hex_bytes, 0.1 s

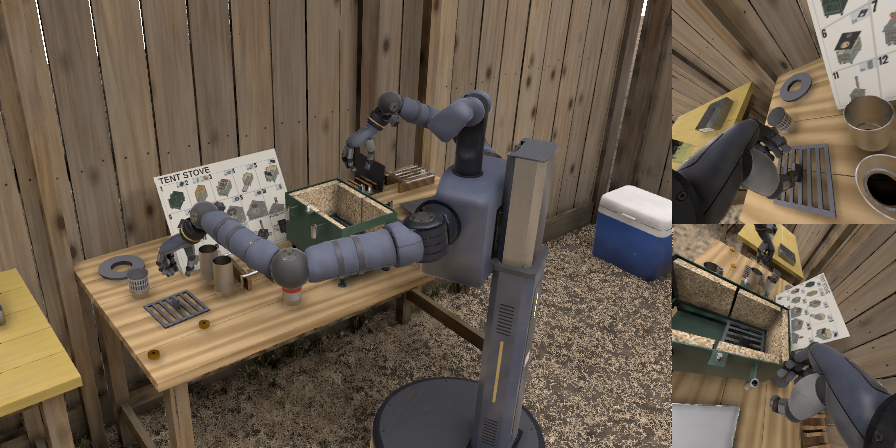R 81 873 2080, 4 100 -1, -97 4 -23, 29, tips 15 25 125, 21 68 126, 4 69 126, -13 69 122, -28 72 110. L -419 1002 1653, 1 100 0, 92 -1 -38, 28, tips 15 -26 124, 21 -68 125, 4 -68 125, -12 -69 122, -27 -70 109. Base. Camera 1836, 0 46 89, 100 -1 0

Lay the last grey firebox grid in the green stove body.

800800800800800800B1A8008008008008008008008008008008008008008008007D47928217F97F372CB60800800800800800800800800800800800800800800800800800800
